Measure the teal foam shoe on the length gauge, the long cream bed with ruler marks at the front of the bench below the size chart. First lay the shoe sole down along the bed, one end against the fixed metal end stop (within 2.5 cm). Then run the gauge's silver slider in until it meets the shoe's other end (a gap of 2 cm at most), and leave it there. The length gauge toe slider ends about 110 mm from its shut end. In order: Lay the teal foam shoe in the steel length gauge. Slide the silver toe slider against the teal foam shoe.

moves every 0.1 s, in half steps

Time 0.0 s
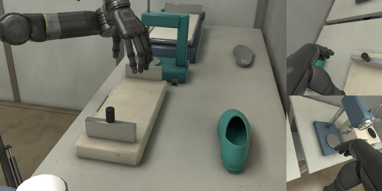C528 R416560380500600500552500415096t515488623i521606624m504606625r487607622l472604602e327529384 L486584456500600500448500585096t515512623i521394624m504394625r487393622l472396602e468580541

R496498500 L498496500
L514500498500496500500
L538504495498488498500
L566510492498480496500
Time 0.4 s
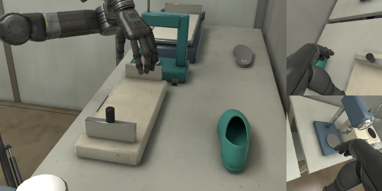C528 R416560380500600500552500415096t515488623i521606624m504606625r487607622l472604602e327529383 L492585456500600499444501583096t515512623i521394624m504394625r487393622l472396602e468579541

L586512491498474496500
L598514489498470496500
L602514488496468494500
L602514486496468494500
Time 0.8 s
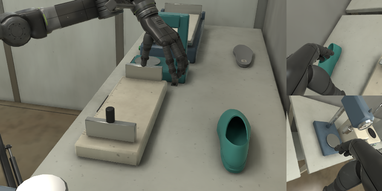C528 R416560380500600500552500415096t515488623i521606624m504606625r487607622l472604602e327529383 L512588453503600498428503569096t515512623i521394624m504394625r487393622l472396602e467565543

L606516486496468494500
L606516486496468494500
L604520486496468494500
R498498502 L602524486496468494500
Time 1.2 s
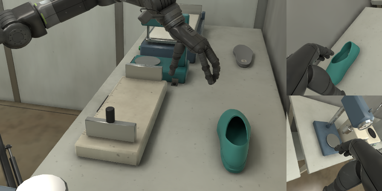C528 R416560380500600500552500415096t515488623i521606624m504606625r487607622l472604602e327529383 L533593451506600498415506552096t515512623i521394624m504394625r487393622l472396602e467550534

L602530486496468494500
L598536487496468494500
L594544487496468494500
L584554489498470494500
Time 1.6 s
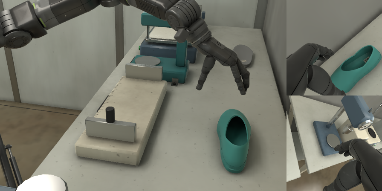C528 R416560380500600500552500415096t515488623i521606624m504606625r487607622l472604602e327529384 L553601448509600497406509532096t515512623i521394624m504394625r487393622l472396602e471546517

L574560489498474494500
L560562492498482494500
L542556495
L524540499
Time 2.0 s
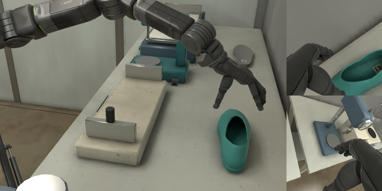C528 R416560380500600500552500415096t515488623i521606624m504606625r487607622l472604602e327529384 L565614447511599498403512522096t515512623i521394624m504394625r487393622l472396602e474552503

L508518500
hold
hold
hold
hold
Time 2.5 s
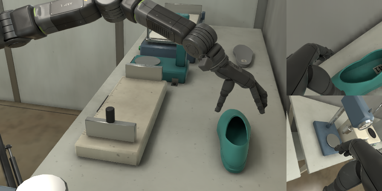C528 R416560380500600500552500415096t515488623i521606624m504606625r487607622l472604602e327529384 L566615447512599498403512522096t515512623i521394624m504394625r487393622l472396602e475554501

R498498500
L494494502
hold
L494494502
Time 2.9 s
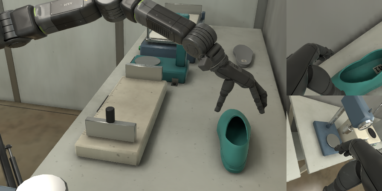C528 R416560380500600500552500415096t515488623i521606624m504606625r487607622l472604602e327529384 L565615447512599497403512522096t515512623i521394624m504394625r487393622l472396602e474554502

hold
hold
L496518502
L496542502
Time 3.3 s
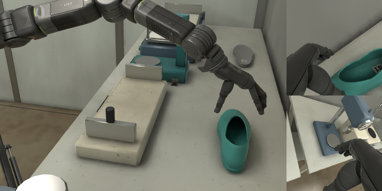C528 R416560380500600500552500415096t515488623i521606624m504606625r487607622l472604602e327529384 L565617447512599498403512522096t515512623i521394624m504394625r487393622l472396602e475554502

L496558502500502502500
L498556500
L498548500
L496536500
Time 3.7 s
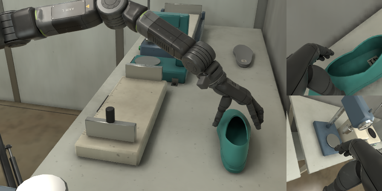C528 R416560380500600500552500415096t515488623i521606624m504606625r487607622l472604602e327529384 L565629447511599497403511523096t515512623i521394624m504394625r487393622l472396602e476559500

L496516500
hold
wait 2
Lt500498501i500502501m500503500r500503500l500502501
Lt500492501i500508501m500508500r500508500l500506503
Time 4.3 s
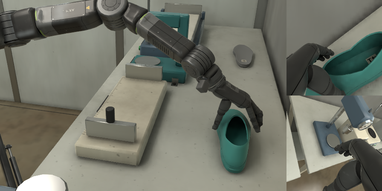C528 R416560380500600500552500415096t515488623i521606624m504606625r487607622l472604602e327529384 L565630447511599497403511523096t515511623i521396625m504395625r488395622l472397603e476560499

Lt500489501i500511501m500512500r500512500l500508504
Lt500488500i500513500m500512500r500512500
Lt500488500i500511500m500512500r500512500l501504502
L496496502t500501500i500512500m500512500r500512500l501507503
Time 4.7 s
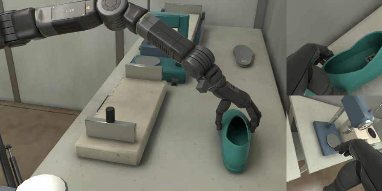C528 R416560380500600500552500415096t515488623i521606624m504606625r487607622l472604602e327529384 L565630447511599497403511523075t515500624i521409625m504409625r488410622l472404607e476560499

Lt500496500i500501500m500499500r500505500l501508503
Lt500479500i500506500m500501499r500501500
Lt501459496i500511500m500503499r500501500
Lt502452492i499521499m500511499r500504500
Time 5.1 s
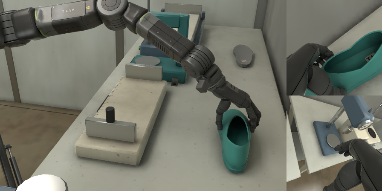C528 R416560380500600500552500415096t515488623i521606624m504606625r487607622l472604602e327529384 L565630447511599497403511523071t516495624i521409625m504409625r487411622l473412609e476560499

L498494500t502456493i499523499m500513499
L496478500t502458491i499527497m500516498r501507500l500503500
L496456500m501516498
L492430504t501461491i500527497r501507500
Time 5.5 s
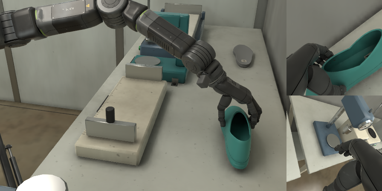C528 R416560380500600500552500415096t515488623i521606624m504606625r487607622l472604602e327529384 L565625447511599497403511523063t516490625i520412625m504412625r488414622l473415610e476559500

L490416506
L488418506r500507499
L488432506
L490458504i499522497r500507499
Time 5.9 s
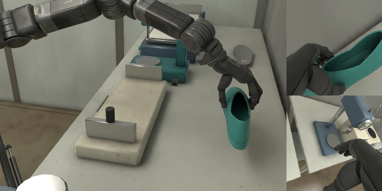C528 R416560380500600500552500415096t515488623i521606624m504606625r487607622l472604602e327529384 L564611448511599497403512523057t515487624i521416625m504415625r488417621l473415609e474552504

L494482502
hold
Lt502468492i500519498m500508499r500504500
Lt502471493i500517498r500503500
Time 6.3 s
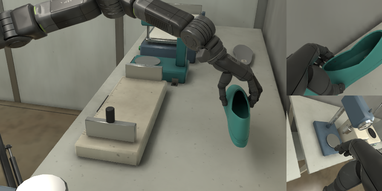C528 R416560380500600500552500415096t515488623i521606624m504606625r487607622l472604602e327529384 L564610448511599497403511523054t515485624i521417625m504416625r488418621l473415609e474552505

L484494509t501475495i500516499m500506499r500502500
L463494523t501477496i500515499
L439492542t501478496i500514499r500503500
L420492555t501474495i500519498m500509499r500505500
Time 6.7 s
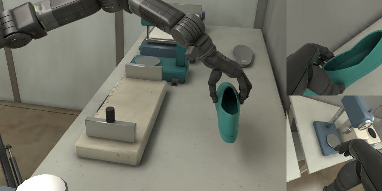C528 R416560380500600500552500415096t515488623i521606624m504606625r487607622l472604602e327529384 L556610454511599497403512523054t515486624i521417626m504416625r488418621l473415609e472549514

L412494559t501469492i500523496m500514498l500506500
L414498555t502464490i499525496m500515498r500506500l500509500e482550611
L422498551t502462489e488602602
L433498542t502463490i499522496r500505499e495656576
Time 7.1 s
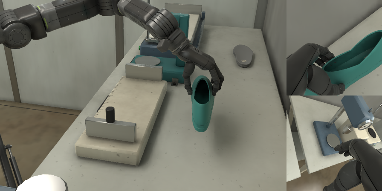C528 R416560380500600500552500415096t515488623i521606624m504606625r487607622l472604602e327529384 L540609464512599497403512523052t515486624i520419626m504419625r488420622l473423609e468559537

L441498532t502466492i500520497m501511498r500505499e495694538
L447498528t501471493i500517497m501510498e490668508
L445498536t501477495i500514498m501507499r500503500e480624505
L430496549t500481497i500511499m500505499e468604511
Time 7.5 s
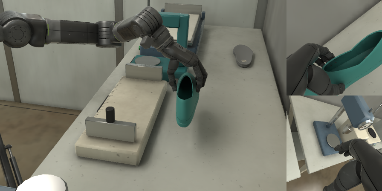C528 R416560380500600500552500415096t515488623i521606624m504606625r487607622l472604602e327529383 L529609470512599496403512523052t515486624i521419625m504419625r488420622l473424609e466592542

L414496561t500484498i500509499r500502500e459600515
L406498567t500484498i500510499
L404498569502498502500t501481497i500511499m500506499
L404498567t501473495i500515498m500508499r500503500
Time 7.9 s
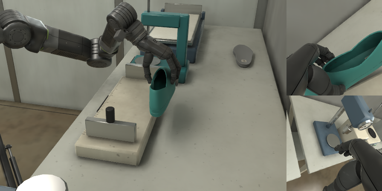C528 R416560380500600500552500415096t515488623i521606624m504606625r487607622l472604602e327529383 L510609482512599496403513522054t515488624i521419626m504419625r488420622l473424609e457612545

L406500565t502464491i500519497m500510498r500504499e447548530
L414508561t503461490i500521496m500511498r500505499e442530546
L426516559e436518556
L446528552t502463490e432516554
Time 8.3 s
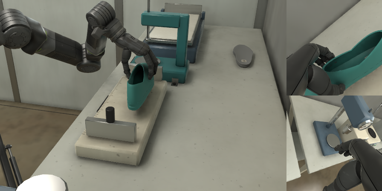C528 R416560380500600500552500415096t515488623i521606624m504606625r487607622l472604602e327529384 L494612494512599496403513522052t515487624i521419626m504419626r488421621l473424609e445620552

L463536541t502467492i499519497e434514546
L481536529t501472494i499516498m501509498r500504500e445514532
L493528518t501476495i499514498m501508498r500503500
L498516510t500480497i500512499m500506499
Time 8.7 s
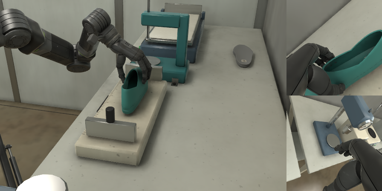C528 R416560380500600500552500415096t515488623i521606624m504606625r487607622l472604602e327529384 L491618499511599497403512522052t515487624i521419626m504419625r487421622l473424609e434623559

Lt500482498i500510499m500506499
Lt500483498i500511499r500502500
Lt500481497
Lt501474495i500514498m500507499r500503500
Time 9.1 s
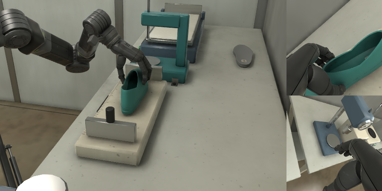C528 R416560380500600500552500415096t515488623i521606624m504606625r487607622l472604602e327529384 L491619500511599497403511522054t515488625i521419626m504419626r487420622l473424609e433624559

Lt502466492i500518497m500510498r500504499
Lt503462490i499521496m500511497
L500498498t503462490r500505499
hold
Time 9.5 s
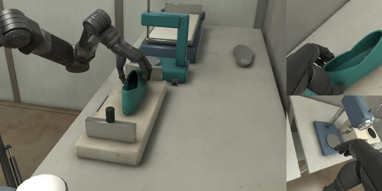C528 R416560380500600500552500415096t515488623i521606624m504606625r487607622l472604602e327529384 L491619500511599497403511522052t516486624i521419626m503419625r487421621l473424609e433624559

Lt501466492i500519497m501510498
Lt501471494i500516498r501504500
Lt500476496i500514498m501507499r501503500
Lt500480496i500512498m500505499r500502500
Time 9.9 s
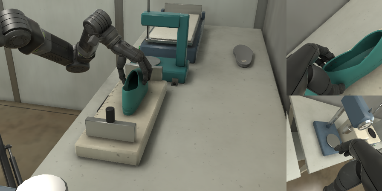C528 R416560380500600500552500415096t515488623i521606624m504606625r487607622l472604602e327529384 L492619500511599497403511522052t516487624i521419626m504419625r488421622l473424609e433624559

Lt500490499i500506500m500503500r500501500
L498500500t500499500i499500500m500501500r499500500
Lt501500500i500499500m500499500r500499500l500499500
Lt500499500i500499500m500499500r500498500l500498500
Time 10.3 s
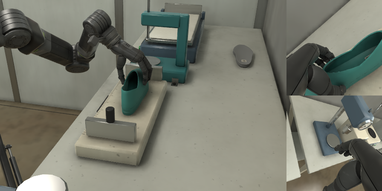C528 R416560380500600500552500415096t515488623i521606624m504606625r487607622l472604602e327529384 L491619500511599497403512522058t516490624i521417626m504418626r487420622l473423609e433624559

L498488500t500499500i500498500m500498500r500498500l500497500
L498466500t500501500i500498500m500498500r500497500l500496500e524478501
L498438496t500507500i500492500m500492500r500492500l500488500e540448513
L496416488t499513499i500487499m500487499r500487500l500485498e558424510
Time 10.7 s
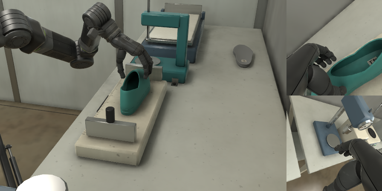C528 R416560380500600500552500415096t515488623i521606624m504606625r487607622l472604602e327529384 L491611499511599497403511522068t516494625i521411626m504412626r487413622l472413610e437619560

L489414462502502500500t499515500i500484500m500484500r500484500l500485496e576416493
L482432431506506500500t500515499i500486499m500484500r500483500l500490496e585414475
L475456403510512500500t500510499i500492499m500490500l499489495
L472482391514516500500i500497499r500493499
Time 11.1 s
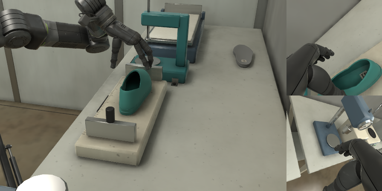C528 R416560380500600500552500415096t515488623i521606624m504606625r487607622l472604602e327529384 L488600485511599501405510528096t515511623i521395625m504394626r487395622l472399604e453601557

L470496385516518499500
L470502383516518499500
L468502385514518502500
L468502385514520502500
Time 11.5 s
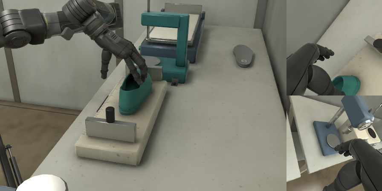C528 R416560380500600500552500415096t515488623i521606624m504606625r487607622l472604602e327529384 L482600462512599512409506541096t515512623i521395624m504394625r487393621l472397603e467577544

L468500387514520500500
L470500391514518500500e524400393
L472500401512516500500e514422395
L477500417510514502500e507446412
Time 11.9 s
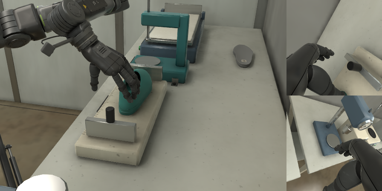C528 R416560380500600500552500415096t515488623i521606624m504606625r487607622l472604602e327529384 L477601441514597521414501552096t515512623i521395624m504394625r487393621l472397603e473556522

L484498445506510500500
L491498474
L496498494
hold
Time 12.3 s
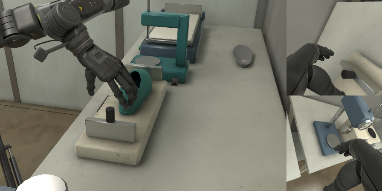C528 R416560380500600500552500415096t515488623i521606624m504606625r487607622l472604602e327529384 L476601436514596522416500554096t515512623i521395624m504394625r487393621l472397603e473551514

hold
L498522502t500492502i500503501m500503500r500504500l500503501
L498546502t500487502i500508501m500508500r500510500l500507504
L498554504t500484501i500512501m500512500r500513500l500511505
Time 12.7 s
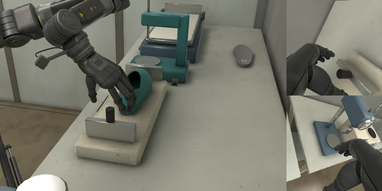C528 R416560380500600500552500415096t515488623i521606624m504606625r487607622l472604602e327529384 L476607436514596522416500554087t515503625i521402627m504399625r487400621l472403606e473552514

L498544504498500500500t500489500m500512500r500513500l500511504
L496524504t500491500i500505499m500512500r500513500l500510502
L496508502t500489500i500506499m500512500r500513500l500511501
Lt500487500i500509500m500512500r500513500l500511500
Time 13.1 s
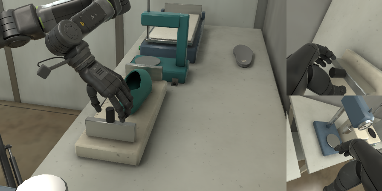C528 R416560380500600500552500415096t515488623i521606624m504606625r487607622l472604602e327529384 L476612436514597521416500554061t515489625i521412626m504415625r487417621l472418609e474554514

Li500509500m500512500r500512500l500511500
Lt500491500i500510500m500512500r500512500l500511500
Lt500491500i500510500m500512500r500512500l500511500
Lt500490500i500511500m500513500r500511500l500510500
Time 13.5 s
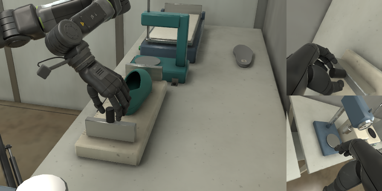C528 R416560380500600500552500415096t515488623i521606624m504606625r487607622l472604602e327529384 L476612436514597521416500554035t515477625i521424626m504430626r487432621l472432609e474554514

Lt500489500i500513500m500511500r500504500l500506500
Lt500495500i500513500m500506500r500505500
Lt500495499i500508499m500503499
Lt500494498m500502499r500506500l501503500
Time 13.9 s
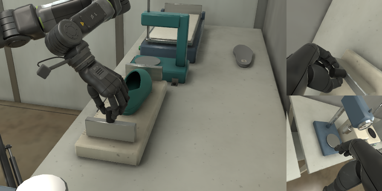C528 R416560380500600500552500415096t515488623i521606624m504606625r487607622l472604602e327529384 L476612436514597521416500554019t515471625i521436626m504438625r487438621l472436609e474554514

Lt501482494i500508497m500505498l501504500
Lt503472489i500513495m501508497
L498496504t503470488i499515495m501509497
L503496518t503470488r500502500l500501500
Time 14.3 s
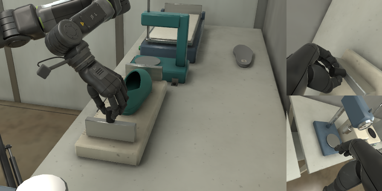C528 R416560380500600500552500415096t515488623i521606624m504606625r487607622l472604602e327529384 L476612437514597521416500554016t516468624i521437625m504439625r487441621l473440609e474555514

L509496538t502471488i499516494m500509496
L514496562t502474490i499515495m500509496
L519496577500500500500t502477492i499512496m500508497
L519496579t501480493i499511496m500507497
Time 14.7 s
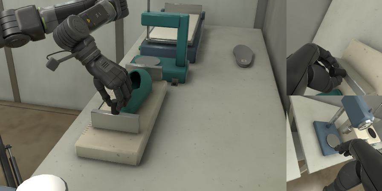C528 R416560380500600500552500415096t515488623i521606624m504606625r487607622l472604602e327529384 L479612447514597521416500555016t516469624i521437625m504439625r487443621l473440609e473562527

L517496571t501482494i500509497m500506498
L514496562t501485495i500508498
L510496552t500486496m501505498
L507496540
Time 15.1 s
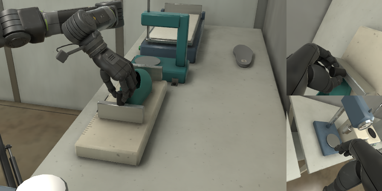C528 R416560380500600500552500415096t515488623i521606624m504606625r487607622l472604602e327529384 L482612460514597521416500555016t516469624i521436626m503439626r487443621l473440609e469574541

L505498528t500487496
L503498516
hold
Lt500485496
hold
